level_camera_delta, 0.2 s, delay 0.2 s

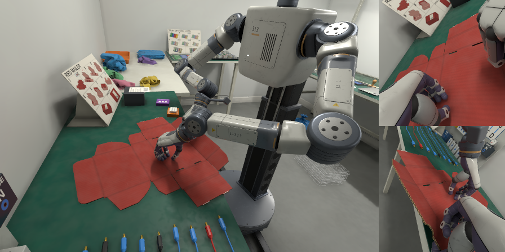R 48 473 684, -6 99 -10, -47 -11 -87, 8, tips 18 15 108, 19 31 83, 6 44 74, -10 40 66, -22 39 60. L -41 478 559, -2 100 1, 88 2 -47, 13, tips 16 -35 123, 21 -61 125, 4 -65 125, -12 -65 122, -28 -67 109. Base. Camera 496, 3 52 85, 100 -6 0

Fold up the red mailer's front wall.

R449471475504500498498t498502499i500500500m500500500r500500500l500500500 L503515498499500498528t499519503i500487502m500496502r500500500l500500500 B500500500
